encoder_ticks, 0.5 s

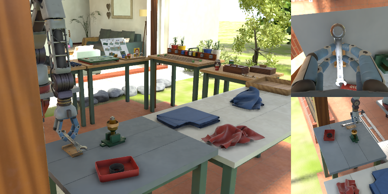R joints 1 41 132 3 7 -91, 584 -8 58, 0 1 -100, 6 100 1, 12, tips 19 -15 146, 18 13 146, -18 13 146, -18 -15 146. Torso joints 556. Camera 1692 -491 590, -73 62 -29, 65 76 0
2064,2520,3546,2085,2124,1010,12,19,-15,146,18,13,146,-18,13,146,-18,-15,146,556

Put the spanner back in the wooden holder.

2072,2562,3539,2132,2084,927,0,18,6,137,19,-18,128,-17,-16,130,-17,15,131,556
